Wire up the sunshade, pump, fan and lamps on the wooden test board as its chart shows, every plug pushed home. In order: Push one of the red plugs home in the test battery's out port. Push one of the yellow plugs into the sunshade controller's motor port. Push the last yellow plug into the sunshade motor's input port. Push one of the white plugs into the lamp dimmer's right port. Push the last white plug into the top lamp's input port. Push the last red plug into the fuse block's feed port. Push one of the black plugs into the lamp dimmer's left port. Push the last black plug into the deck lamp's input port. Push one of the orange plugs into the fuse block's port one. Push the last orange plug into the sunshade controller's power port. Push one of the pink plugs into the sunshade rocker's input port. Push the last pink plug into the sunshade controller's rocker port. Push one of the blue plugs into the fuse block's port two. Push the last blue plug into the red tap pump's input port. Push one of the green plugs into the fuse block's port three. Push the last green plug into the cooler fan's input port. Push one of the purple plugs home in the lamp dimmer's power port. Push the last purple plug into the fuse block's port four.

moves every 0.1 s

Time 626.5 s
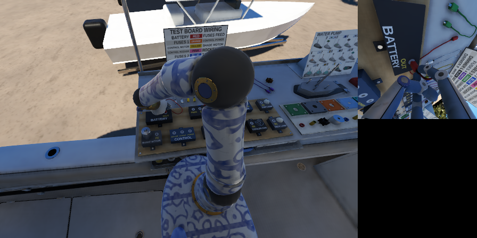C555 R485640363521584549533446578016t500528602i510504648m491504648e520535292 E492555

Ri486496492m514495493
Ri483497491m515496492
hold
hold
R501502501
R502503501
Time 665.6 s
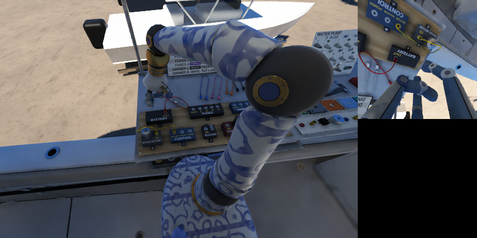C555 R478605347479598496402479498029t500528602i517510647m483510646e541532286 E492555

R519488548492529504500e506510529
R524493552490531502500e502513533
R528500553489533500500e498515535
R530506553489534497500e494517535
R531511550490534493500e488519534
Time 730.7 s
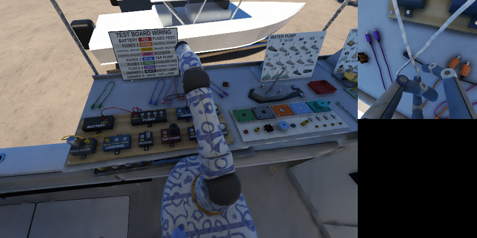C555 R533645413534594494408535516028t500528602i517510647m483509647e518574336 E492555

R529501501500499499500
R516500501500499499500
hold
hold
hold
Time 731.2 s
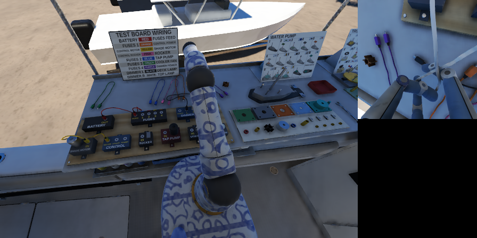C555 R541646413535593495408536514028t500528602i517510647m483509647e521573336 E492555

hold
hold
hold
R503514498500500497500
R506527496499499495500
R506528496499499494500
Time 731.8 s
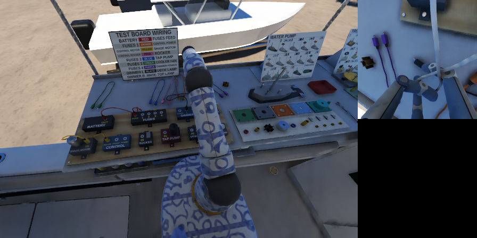C555 R542651412539592494409539514028t500528602i517510647m483509647e520575337 E492555

R505522496499500495500
R503512498
hold
hold
hold
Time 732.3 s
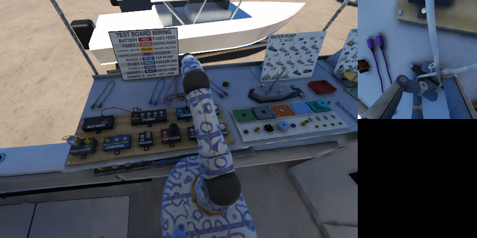C555 R544657412543590493411544513028t500528602i517510647m483509647e518577338 E492555

hold
R500500500
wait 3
Ri492495500m508495500
Ri483490490m517490490
Ri483490490m517490490
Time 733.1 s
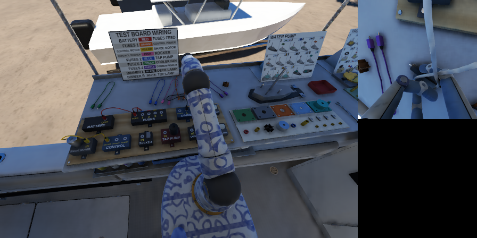C555 R544657412543590493411543513020t500528602i512504645m487504645e518577338 E492555

Ri482492489m518492489
Ri480496489m520497489
Ri479499488m522500488
hold
Rt500500499
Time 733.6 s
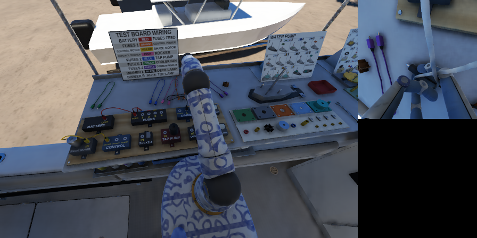C555 R544657412543590493411543513019t500528602i512502644m489502644e518577338 E492555

hold
hold
R488495504
R475488507501499501500
R464481507501499504500
R458475506501500507500
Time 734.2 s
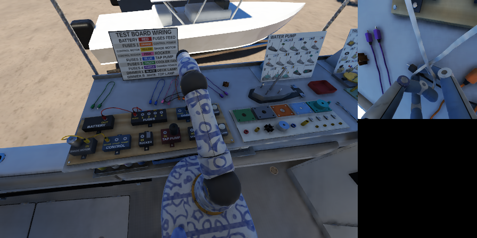C555 R534653414541591495410541513019t500528602i513502644m489502644e516579338 E492555

R454471501501500510500
R453468494501500512500
R458464483502501515500
R465463473502501516500
R477463462502501517500
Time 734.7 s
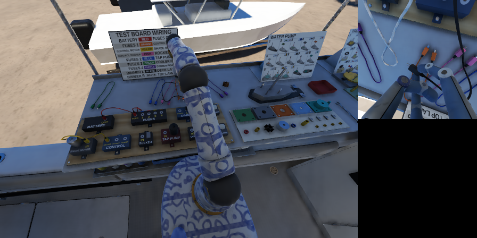C555 R511635409519598498403519515019t500528601i513502644m489502644e514566330 E492555

R488465454502502517500
R497466449501502516500
R502469447501502515500
R509473446501502515500
R518478446502503516500
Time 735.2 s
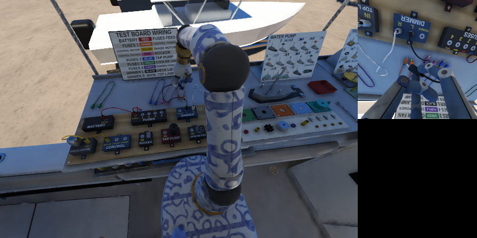C555 R507619382490599504402489518019t500528602i513502644m489502644e527539302 E492555

R529486449502503517500
R538494453501502517500
R545502458501502516500
R550508462502502514500
R552511465502502514500
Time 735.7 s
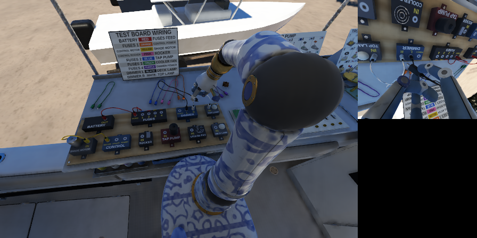C555 R526616358461592511411460521019t500528601i513502644m489502644e537530277 E492555

R551514466502501514500
R548521468502501514500
R543530471503501514500
R532538479502501512500
R520541487501501510500
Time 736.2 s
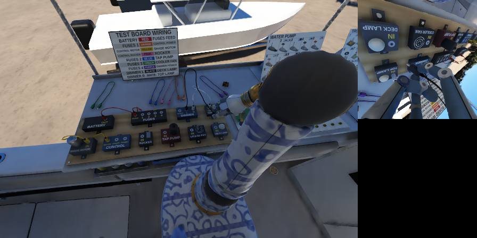C555 R549629342439577517425437519019t500528602i513502644m489502644e544532282 E492555

R510537493501500507500e515512536
R505529497501500504500
R502516499
hold
hold
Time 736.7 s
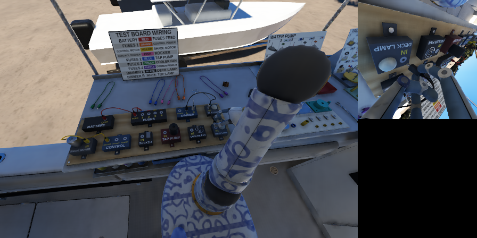C555 R551641340433572518430431518019t500528601i513502644m489502644e550537295 E492555

hold
hold
hold
hold
hold
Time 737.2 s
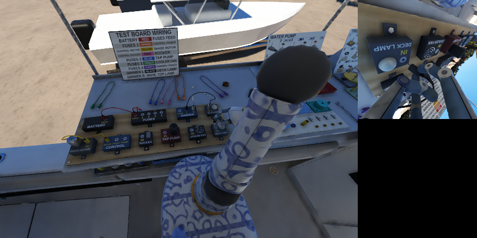C555 R551641340433572518430431518019t500528602i513502644m489502644e550536294 E492555

R500505499
R501510499
R501511499
R501508500
R502504500
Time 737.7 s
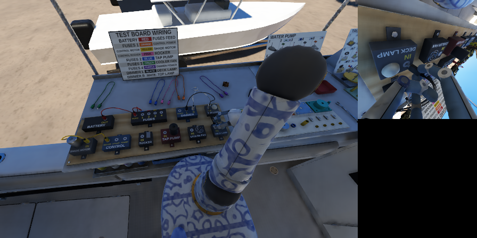C555 R552645340433572518430431518019t500528601i512503644m489503644e552538297 E492555

R503501499
R506500499499500498500
R508499499498500495500
R508499499498500491500
R507499499497500488500
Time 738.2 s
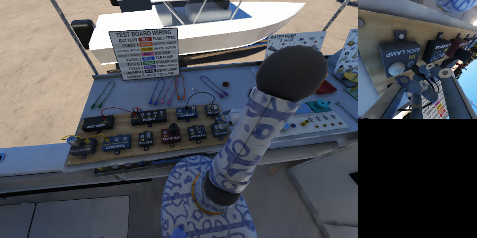C555 R555645340438577517426436520020t500528602i513505644m489505644e550537295 E492555

R504500499497500489500
R501500500498500491500
hold
hold
hold
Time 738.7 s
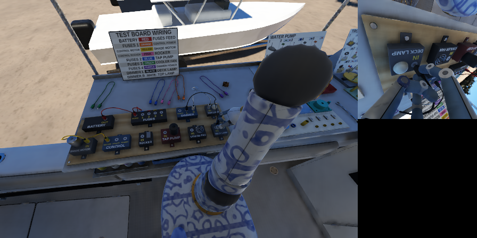C555 R556645339448585514418447522019t500528601i512505644m489505643e547535291 E492555

hold
hold
hold
R500501499
R501503499
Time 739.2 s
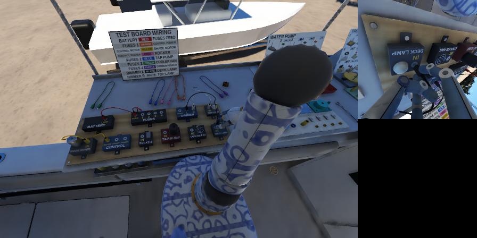C555 R556645339448585514418447522019t500528602i512505644m489505643e547535291 E492555

R501505499
R500506499
R499507500499500499500
R499507500
R500508500
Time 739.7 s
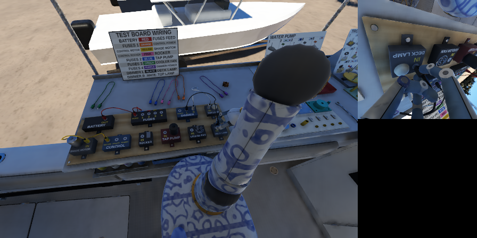C555 R556647339449585514418447522020t500528601i513505644m489506644e547535293 E492555

R500508500
R499507500
R499508500
hold
hold
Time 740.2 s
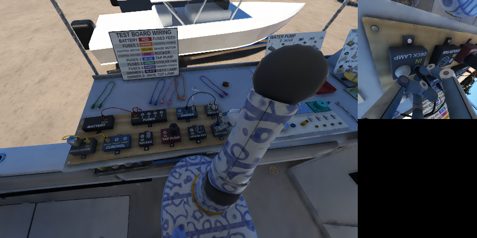C555 R556648339448585514418447522021t500528602i512507644m488507643e548536294 E492555

hold
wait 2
Rt500500499i508505499m492505499
hold
Rt500500501i508504498m492504498
Ri507504500m492504500
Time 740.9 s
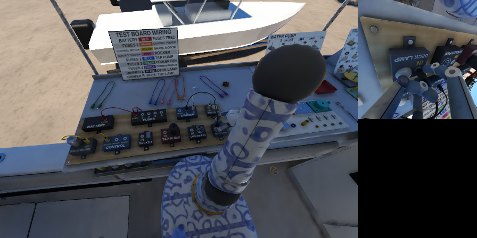C555 R556650339449585513418447522031t500528601i518511642m482511642e548536294 E492555

Ri501500503m499500503
Ri496498503m504497503
hold
Ri497498502m503498502
Rm501499502
hold
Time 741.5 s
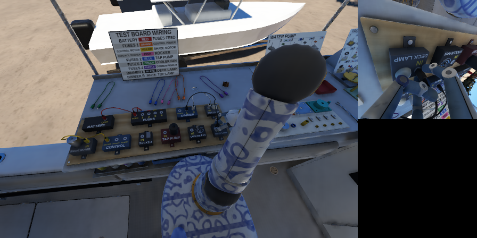C555 R556650339449585513418447522029t500528602i517510646m483510646e548536294 E492555

hold
hold
R503488499
R506474498500501499500
R506461495500503497500
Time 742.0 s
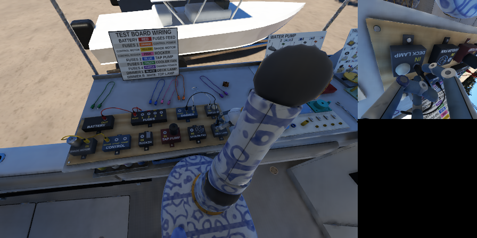C555 R557644338450585514418448522029t500528602i517510646m483510647e546534290 E492555

R502452494499506495500
R494447494497510492500
R485447497495512490500
R470457505495514489500
R457469514495515490500
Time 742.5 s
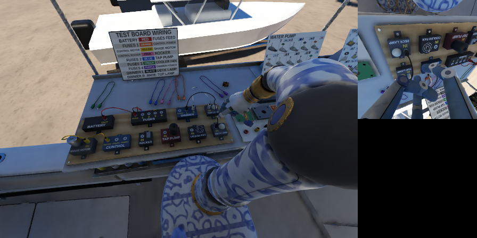C555 R552619338467593517417463541029t500528602i517510646m483510647e538529260 E492555

R449481519495514492500
R447489522495513494500
R446493524495513495500
R446495525495513495500
R449498530495514494500
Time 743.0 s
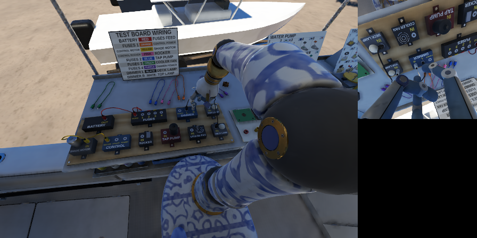C555 R524612350485598513426480564029t500528602i517510646m483510647e535529263 E492555

R455501537494515495500
R464506545494516495500
R472510550494516495500
R480514554494516496500
R486516556494516497500
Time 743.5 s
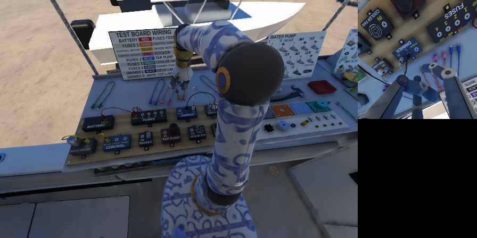C555 R507615374498600503447497585029t500528602i517510646m483510647e530536296 E492555

R489519556494516497500
R490522554494516497500
R494530550493515497500
R498538544494513498500
R503543532495510498500
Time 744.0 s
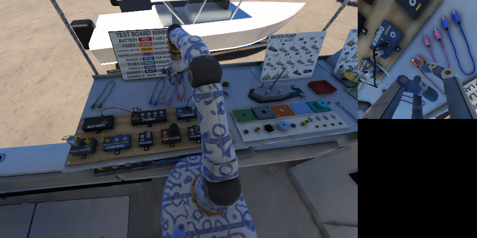C555 R503629401503599489473511595029t500528602i517510646m483510647e521562329 E492555

R505542520497507499500
R506536512498504499500
R506527507499503500500
R504515504
R502505501500500500500
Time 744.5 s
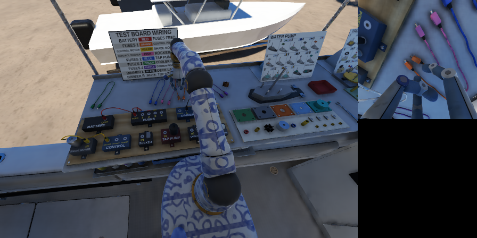C555 R505645408503599484481516597029t500528602i517510646m483510647e520577338 E492555

R500500500
hold
hold
hold
hold
hold
